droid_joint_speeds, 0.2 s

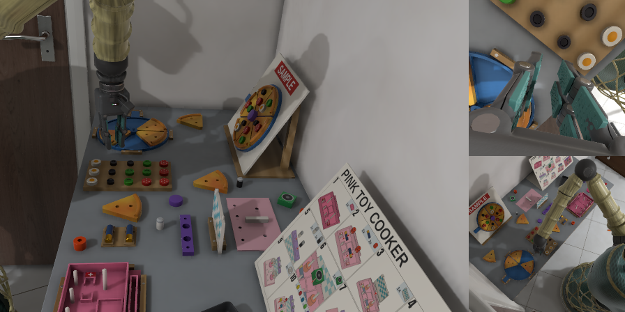R joints 133 19 43 123 -63 -47 -15, 572 -18 70, 0 1 -100, -100 -2 0, 24. Torso joints 529. Camera 280 -1102 683, 47 73 -50, 87 -48 11

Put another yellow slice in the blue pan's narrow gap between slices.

[0.18, 0.37, -0.34, 0.21, -0.09, 0.03, 0.05, 0.79, 0.004]
